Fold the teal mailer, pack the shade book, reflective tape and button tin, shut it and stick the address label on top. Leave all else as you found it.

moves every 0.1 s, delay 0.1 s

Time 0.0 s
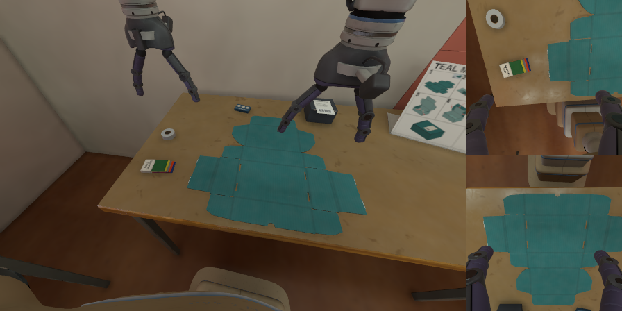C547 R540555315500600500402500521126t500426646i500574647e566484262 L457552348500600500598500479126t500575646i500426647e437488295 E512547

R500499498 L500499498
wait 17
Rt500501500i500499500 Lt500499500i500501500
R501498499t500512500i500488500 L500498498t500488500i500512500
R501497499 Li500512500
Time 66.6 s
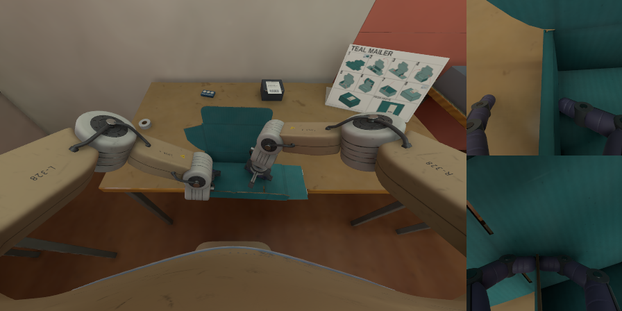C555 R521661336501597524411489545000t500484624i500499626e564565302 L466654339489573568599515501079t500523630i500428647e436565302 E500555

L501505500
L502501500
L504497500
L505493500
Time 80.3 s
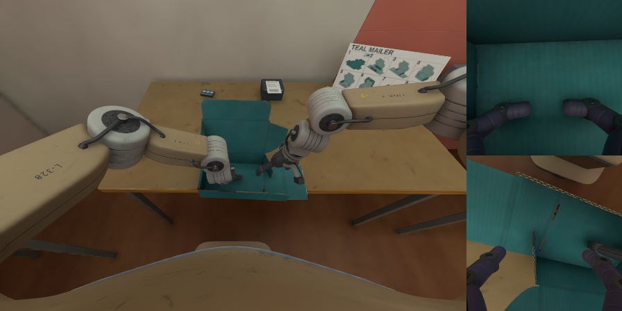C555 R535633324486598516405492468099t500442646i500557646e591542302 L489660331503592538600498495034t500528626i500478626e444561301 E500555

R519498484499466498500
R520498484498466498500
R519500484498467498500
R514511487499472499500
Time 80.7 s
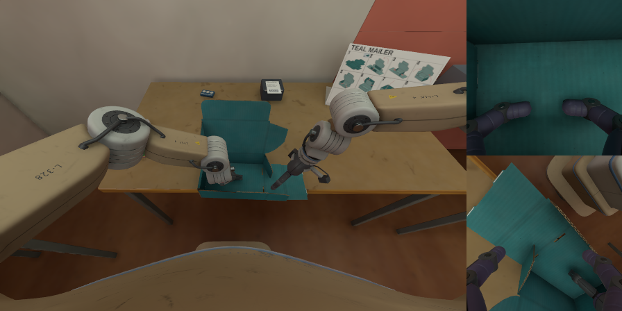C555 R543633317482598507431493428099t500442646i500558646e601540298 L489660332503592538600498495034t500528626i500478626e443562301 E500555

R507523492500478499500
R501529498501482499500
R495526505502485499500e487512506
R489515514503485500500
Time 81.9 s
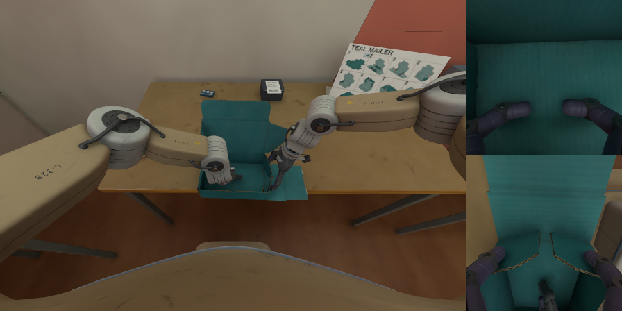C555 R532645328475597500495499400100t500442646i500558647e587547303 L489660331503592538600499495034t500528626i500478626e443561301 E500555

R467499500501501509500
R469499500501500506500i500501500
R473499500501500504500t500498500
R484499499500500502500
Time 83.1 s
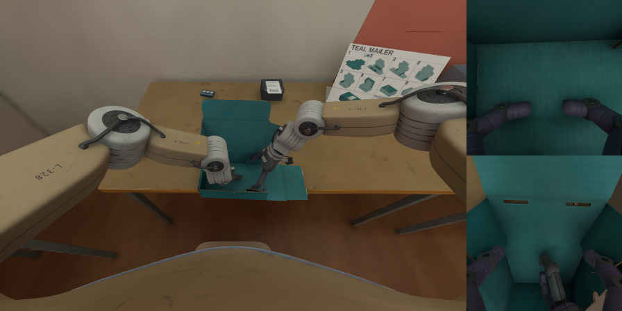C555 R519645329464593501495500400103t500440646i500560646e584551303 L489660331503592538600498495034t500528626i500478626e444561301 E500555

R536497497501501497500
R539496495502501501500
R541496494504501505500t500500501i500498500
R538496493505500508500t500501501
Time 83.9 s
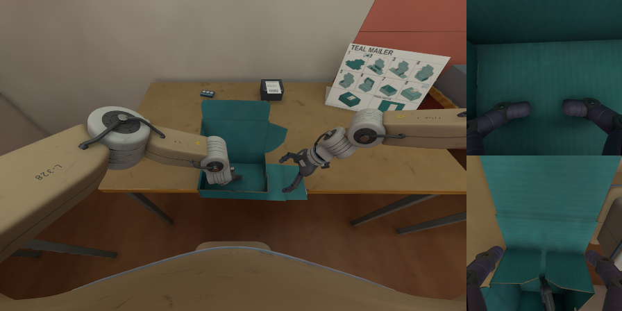C555 R545644326460591509494507400105t500439646i500561646e609548292 L488660332503592538600499495034t500528626i500478626e443562301 E500555

hold
R507502488509502503500t500510500i500488500
R515505477519504507500t500511500
R520507469524505509500i500488500e548519446
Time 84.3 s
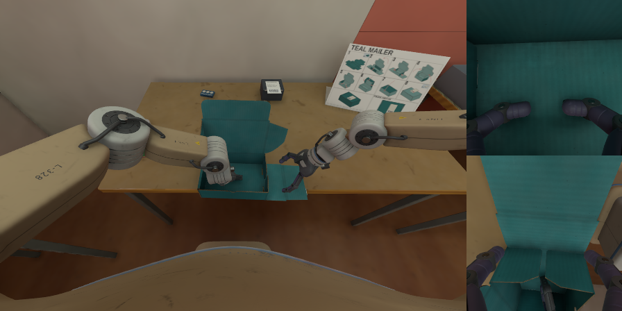C555 R545644326459591510494508400103t500440646i500560646e612549289 L489660331503592538600498495034t500528626i500478626e443562301 E500555

R520506469523506510500t500505500i500488495e539520444
R515505473516509515500t500504500i500488491
R511504477509511520500t500505500i500486485
R505503482502511523500t500507495i500488488
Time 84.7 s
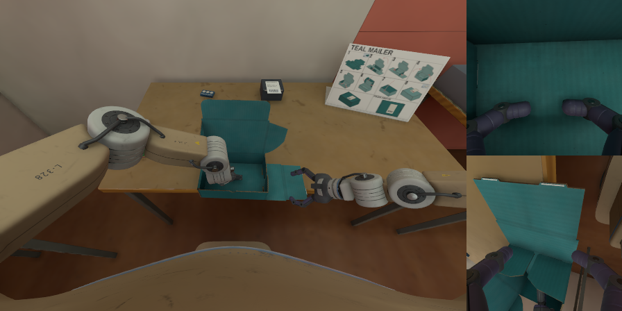C555 R553647314449575541480536409072t500452646i500540642e628556268 L489660332503592538600498495034t500528626i500478626e443562301 E500555

R501502485497511524500t500508491i500489493
R499502487495511525500t500509489i500490498
R499502487495510525500t500511488i500495499
R498503487494510526500t500509492i500496500
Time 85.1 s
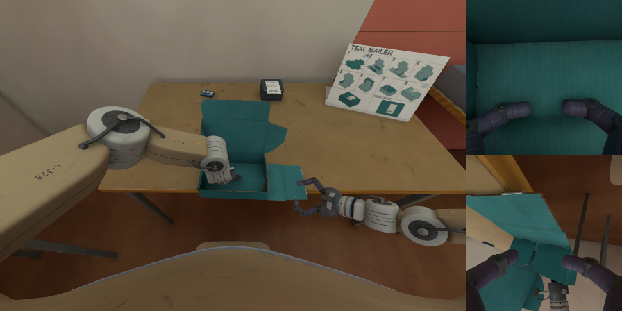C555 R554648308434557549456524414047t500462638i500526631e630563259 L489660332503592538600498495034t500528626i500478626e443562301 E500555

R498502487494510525500t500507496
R497502487494510525500t500505499
R497502487495510524500t500505500
R497503487495510524500t500505500
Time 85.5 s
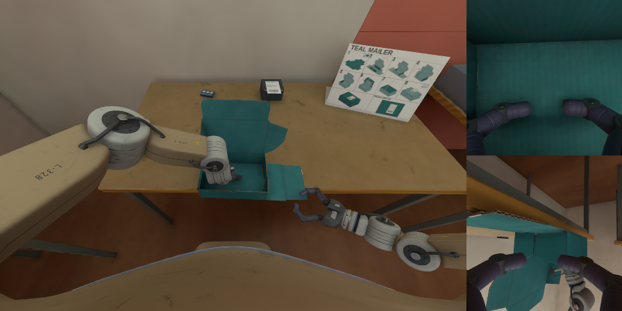C555 R554649303425536555440497420034t500472630i500523631e627572254 L488660332503592538600498495034t500528626i500478626e443562301 E500555

R497503487494510524500
R497505487494510524500
R497508488495510523500
R498514493497507515500
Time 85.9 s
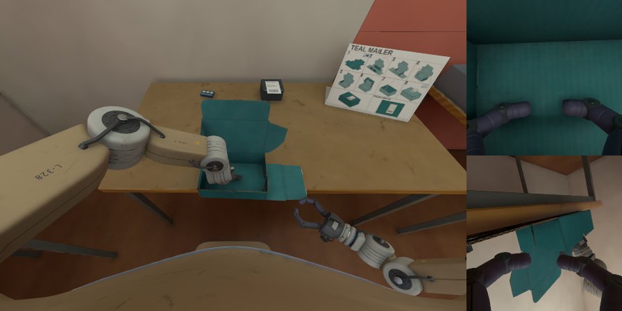C555 R553650298424515563436469430029t500477630i500522631e620586246 L489660332503592538600498495034t500528626i500478626e443562301 E500555

R498520499499504506500
R498523502
R499522503500501500500e465524491
R499515501e474516495
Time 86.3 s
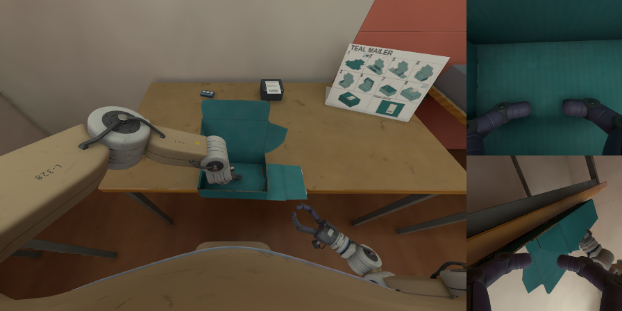C555 R553657297427506568437458435028t500477630i500522631e607599239 L489660332503592538600498495034t500528626i500478626e443562301 E500555

R499505500e490506498
Re499500500
hold
Ri500492508
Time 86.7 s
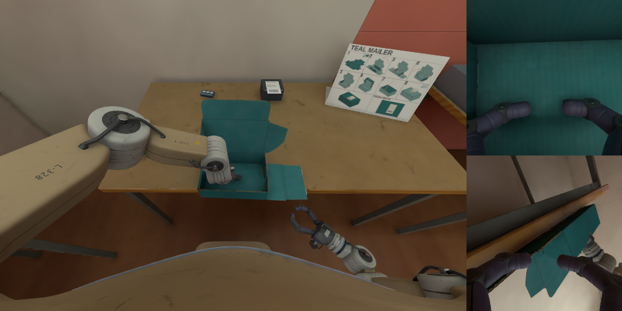C555 R553661298427506568437458435028t500477630i500522631e600603238 L489660332503592538600498496034t500528626i500478626e443562301 E500555

Ri500509510
Ri500519509
Ri500526507
Ri500522505
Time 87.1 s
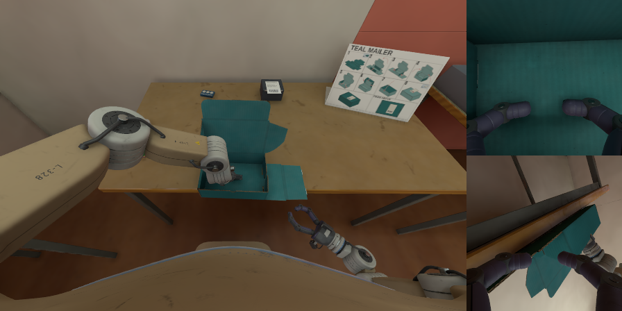C555 R553661298427506568436458435034t500477630i500528640e601603238 L489660332503592538600498495034t500528626i500478626e443562301 E500555

Ri500518504
Ri500516503
Ri500515502
Ri500515500
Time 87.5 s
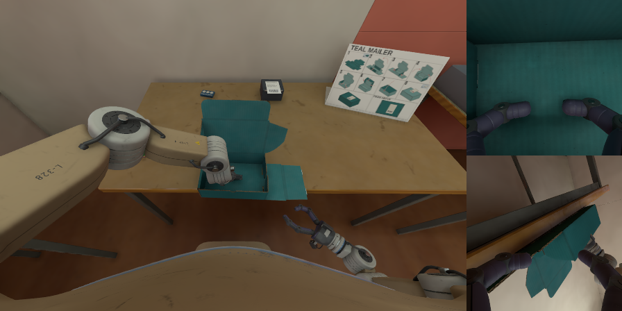C555 R553661298427506568436458435060t500477630i500554647e601603238 L489660332503592538600498495034t500528626i500478626e443562301 E500555

Ri500516498
Ri500515497
hold
hold
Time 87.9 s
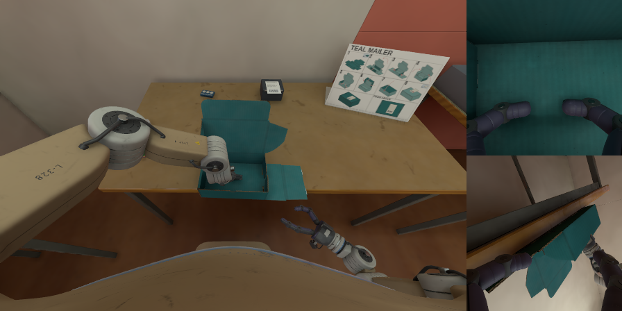C555 R553661298427506568436458435080t500477630i500574646e601603238 L489660332503592538600498495034t500528626i500478626e443562301 E500555

R499498509 L495510497
R498498519 L496511497
R498498524
R497497523500500499500
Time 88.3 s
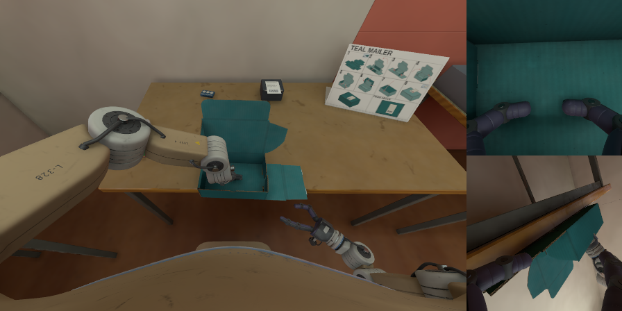C555 R553661302427506568436458435085t500477630i500579644e600603240 L489661332503592538600499495034t500528626i500477626e443562302 E500555

R497490520502499494500
R497483514503497487500
R498477507504495479500
R497473503505494473500
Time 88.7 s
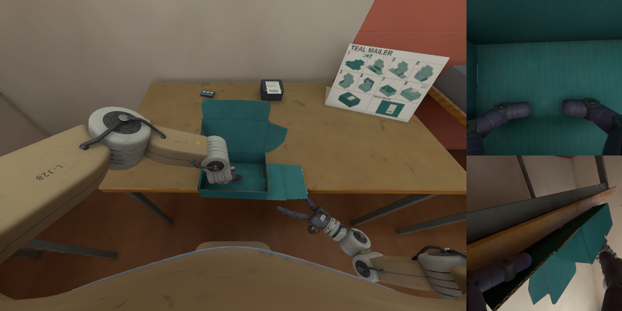C555 R552659309427508567435463434085t500477630i500579644e607597249 L489661332503592538600498495034t500528626i500477626e444562302 E500555

R493472499506493470500
R488471498507493468500
R481469498509493467500
R475470498510494468500
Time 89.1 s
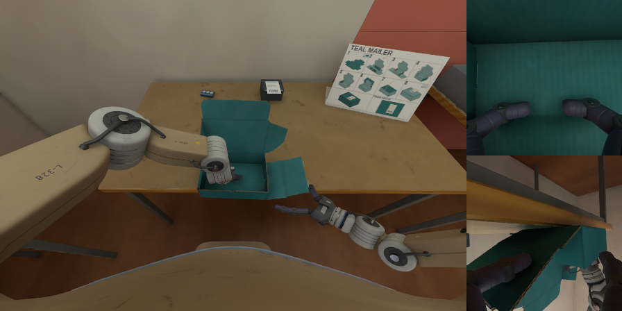C555 R549648311431534563432499427085t500477631i500579644e623576260 L489661332503593538600499495034t500527626i500477625e443562301 E500555

R471473501512497474500
R469477505515499478500
R473482508515499482500
R478485509513498484500
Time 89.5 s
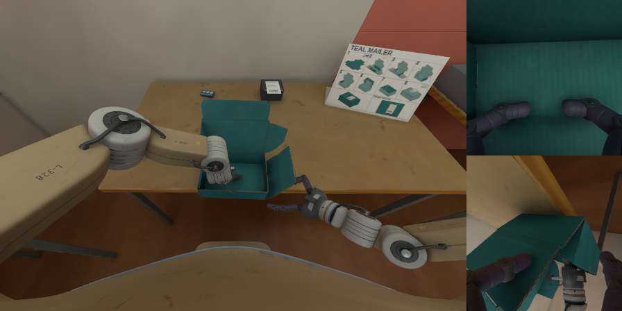C555 R539638312444548568442537427085t500477630i500579644e623573264 L489661332503593538600499495034t500527626i500477625e443562301 E500555

R481485510513495484500
R482486509512492483500
R481489508507488481500
R478491507502484479500
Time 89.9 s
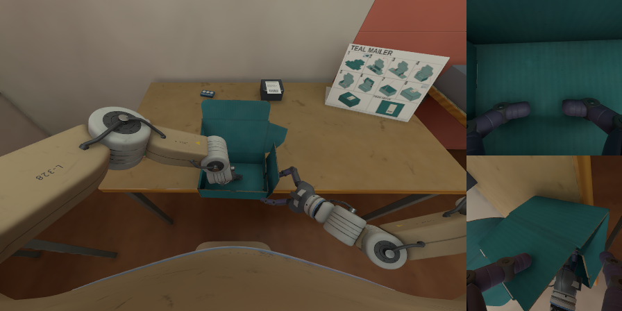C555 R532633315451548573456559432085t500477630i500579644e616579268 L489661332503593538600499495034t500527626i500477625e444562301 E500555

R479495507497484480500
R481499505492488482500
R484501504490491483500
R485504505488491484500e462448551
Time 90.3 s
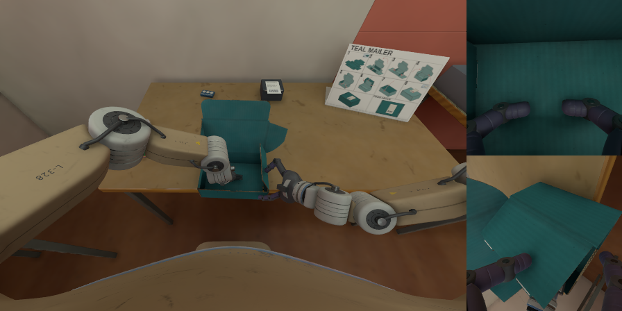C555 R523631318452562561491566426085t500478630i500579644e612568282 L489661332503593538600499495034t500527626i500477625e443562301 E500555

R487508508484491484500e452451547
R490513510479492483500e450464535
R490518508474494482500e448473528
R490521505470496482500
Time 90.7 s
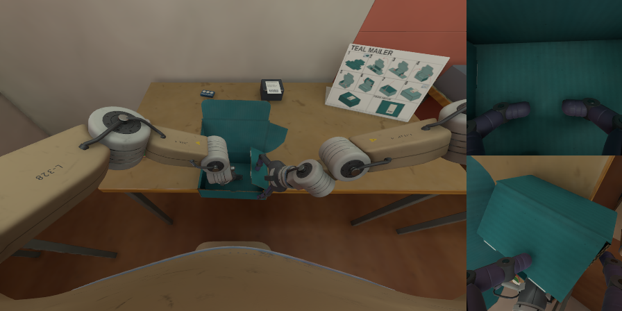C555 R518634321460581542515551415085t500478630i500579644e597552299 L489661332503593538600498495034t500528626i500477625e444562301 E500555

R493524501469501482500
R497525497472506482500
R501524492477511483500
R505522489482513485500
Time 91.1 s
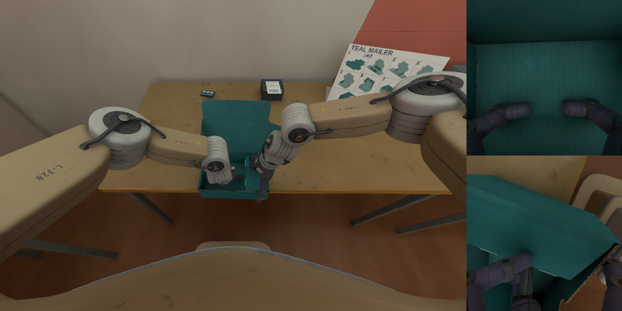C555 R516643321478597509523514404085t500478630i500579644e573548305 L489661332503593538600498495034t500528626i500477625e444562301 E500555

R509519487488513488500
R511516486495509491500
R510512486503496495500
R508508487508481497500
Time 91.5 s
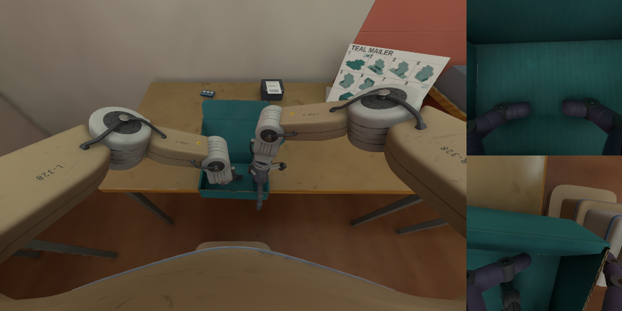C555 R519652316498599488505489401085t500477630i500579644e561554305 L489661332503593538600498495034t500528626i500477625e445562301 E500555

R507503489508471498500
R505500491505468497500
R506500495504467496500
R506500500505467496500
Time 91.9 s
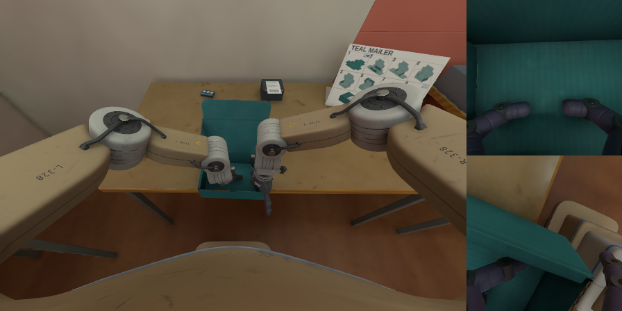C555 R522655312503600497534497406086t500476631i500579644e561553305 L489661332503592538600498495034t500528626i500477625e444562301 E500555

R505500505508469495500
R505500510511469493500
R505501515512470491500e487501498
R505501517512472491500e494506498
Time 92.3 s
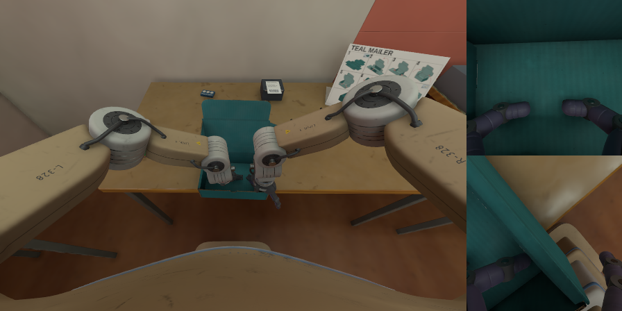C555 R525655314509599512576501435086t500477631i500579644e558550305 L489661332503592538600498495034t500528626i500477625e444562301 E500555

R505501520511475491500e496513497
R505501523510478490500e497512497
R503503524508481490500e495511497
R502503523506483491500e497511497
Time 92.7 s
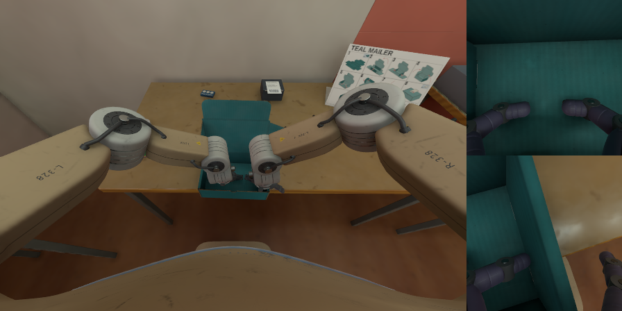C555 R527656323514594531594496467086t500477631i500579644e556553304 L489661332503592538600498495034t500528626i500477625e444562301 E500555

R501504522504484491500e496513496
R501504520503487491500e496511496
R500503513501492495500
R501501505501497498500
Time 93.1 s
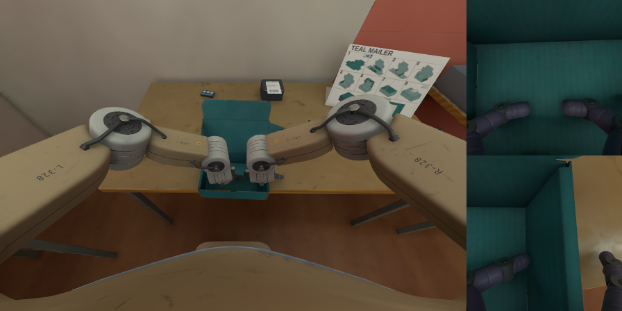C555 R528658333518590540598485489087t500476631i500579644e553558303 L489661332503592538600498495034t500528626i500477625e444562301 E500555

hold
R501500499
R502500499
R505500499
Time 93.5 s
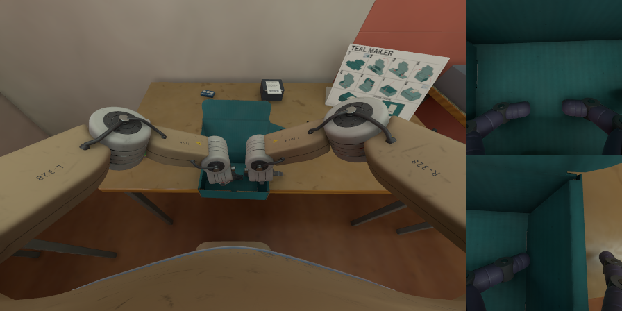C555 R528658334519589541598483492087t500476631i500579644e553558302 L489661332503592538600498495034t500528626i500477625e445562301 E500555

R509499499
R511498499
R511497499
R512496500
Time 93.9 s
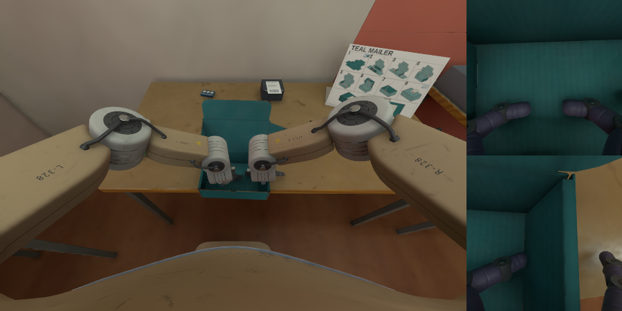C555 R529657334518589542598484492091t500472632i500579644e555558303 L490661332503592538600498495034t500528626i500477625e445562301 E500555

R513496500
R514496500
R515495500
R514495501
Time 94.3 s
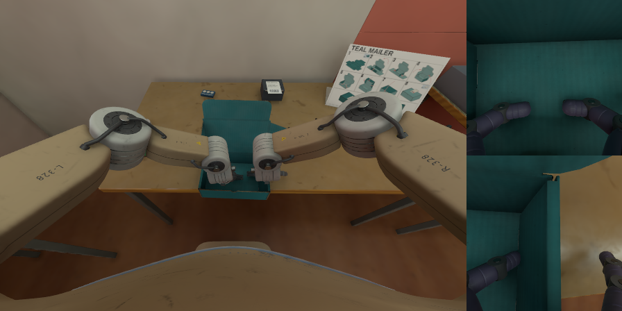C555 R532656333518589541598484492097t500465634i500579644e558556304 L490661332503592538600498495034t500528626i500478625e445562301 E500555

R512496501
R511496500
R511496500500501500500
R510496500
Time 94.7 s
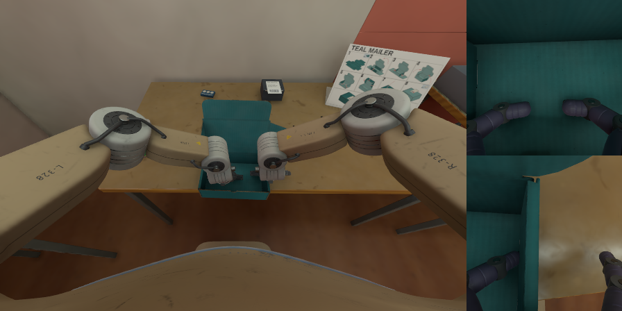C555 R535655333518589541598483492097t500465634i500579644e561555304 L490661332503593538600498495034t500528626i500478625e445562301 E500555

R509496500
hold
R507497500501501500500
R503498501507500499500t500514495
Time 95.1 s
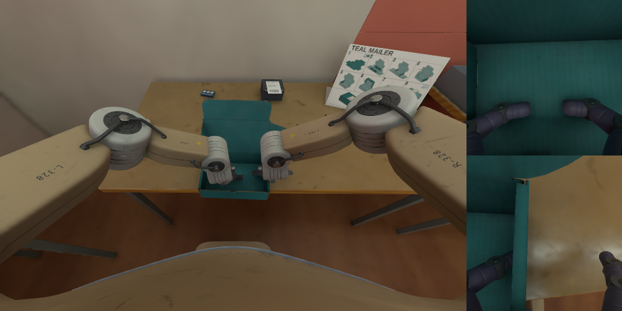C555 R537654333518589541598484492099t500464635i500579644e563554304 L490661332503592538600498495034t500528626i500478625e445562301 E500555

R500498502514500499500
R497498503518500500500
R496498503518500500500
R496500503515499500500
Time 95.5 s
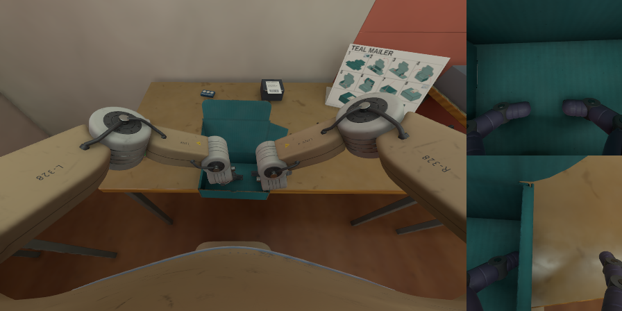C555 R535654335519581555598484491095t500468633i500579644e559558303 L490661332503592538600498495034t500528626i500477625e445562301 E500555

R496501502511499500500e493517493
R497503500506500500500e500515495
R499504499
R499505499e503508497
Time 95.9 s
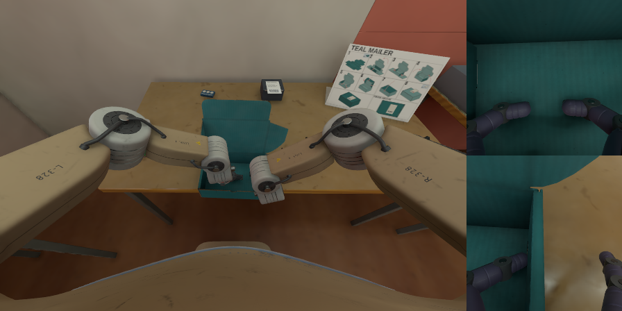C555 R534654336518572567598484490088t500474631i500579644e555564301 L489660332503592538600498495034t500528626i500477625e444562301 E500555

R500506499e503510496
R500506499502501500500
R500505499
R499501499
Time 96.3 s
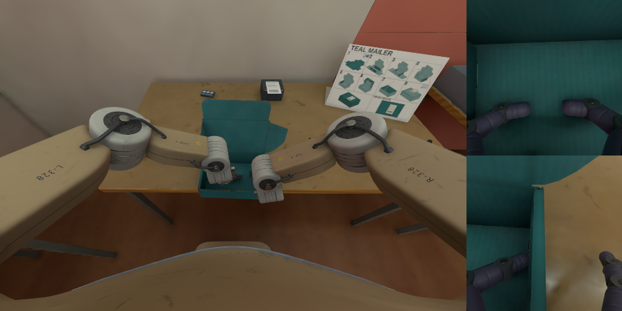C555 R533655336518573566598485490087t500475631i500579644e557565301 L489661332503592538600498495034t500528626i500477625e444562301 E500555

R498497499e498507497
R497493500e498506497
R497491500
R497493499
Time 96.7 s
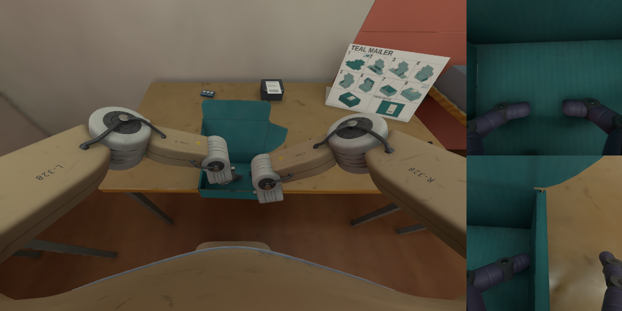C555 R533654336518572567598485490086t500477630i500579644e558566301 L489661332503593538600498495034t500528626i500477625e444562301 E500555

hold
hold
R499497499499500501500
R498485498492500507500
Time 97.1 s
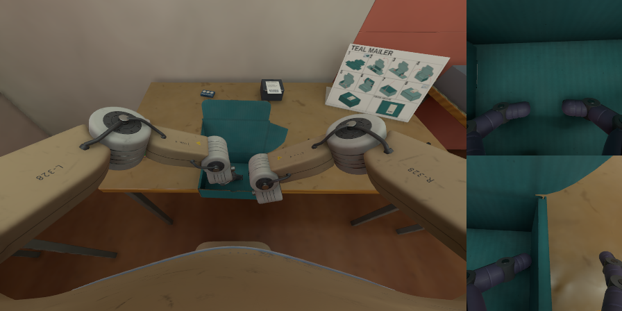C555 R532652336518571567598485489085t500477630i500579644e557566300 L489661332503593538600498495034t500528626i500477625e444562301 E500555

R498472497485501515500
R499468495482504521500
R500471494482508524500
R501473495482511526500
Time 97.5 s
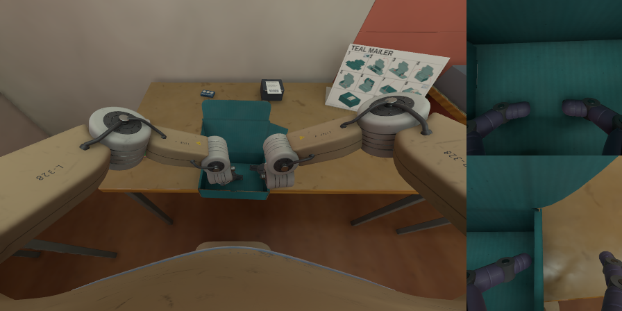C555 R531644334506584555599500488085t500477630i500579644e571555304 L489661332503593538600498495034t500528626i500477625e444562301 E500555

R502475496482513526500
R507477498483516526500
R514480500484519524500
R521484502485522521500
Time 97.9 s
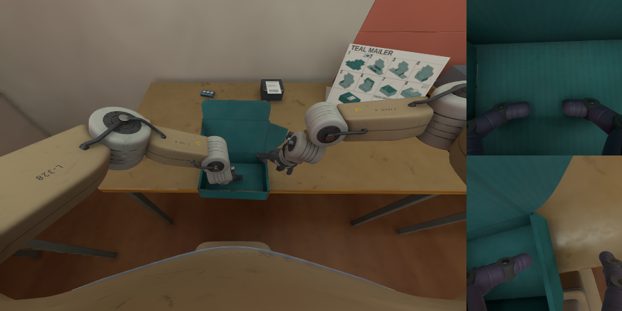C555 R532635332483592535589529466085t500477630i500579644e593549301 L489661332503592538600498495034t500528626i500477625e444562301 E500555

R525487503486524519500
R527488504486525518500
R527488505486525517500
R526489507486525516500
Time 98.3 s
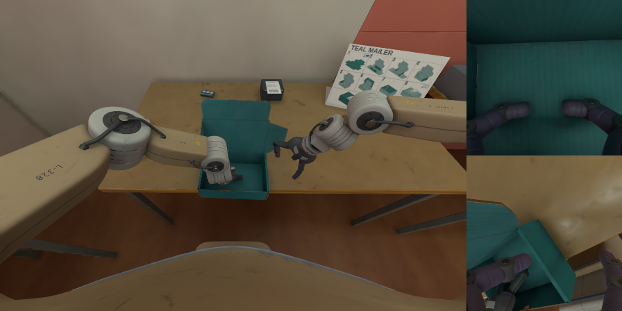C555 R540630333468591526567541437085t500477630i500579644e610548291 L489661332503592538600498495034t500527626i500477625e444562301 E500555

R524491510487526516500
R516493519488527513500
R508496529488528509500
R497497535488527506500
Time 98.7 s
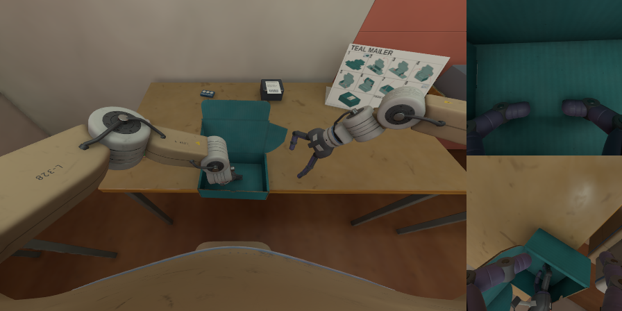C555 R551626337456587523529538412085t500477630i500579644e618549284 L489661332503592538600498495034t500527626i500477625e443562301 E500555

R489498533490524504500
R479498520494515502500
R474499504
R475499493501502500500
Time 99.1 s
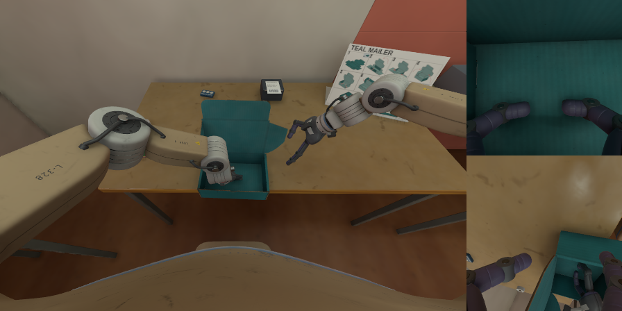C555 R548625351457587524491523403085t500477630i500579644e609550291 L489661332503593538600498495034t500527626i500477625e444562301 E500555

R481498488
R489499482502500500500
R495501476503499500500e512501491
R496503473505498500500
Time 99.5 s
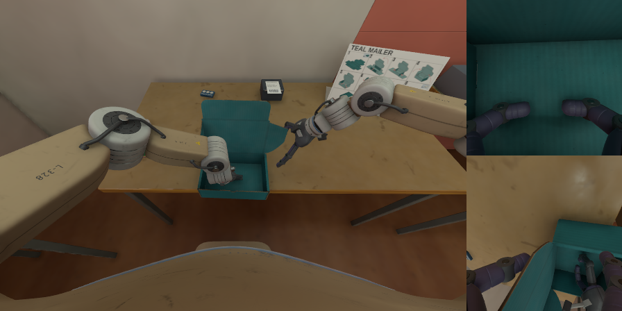C555 R540625347458587526489524404085t500477630i500579644e608552292 L489661332503592538600498495034t500527626i500477625e444562301 E500555

R494503473506498500500
R489503474508498500500
R483501477510498500500
R477496485511498500500
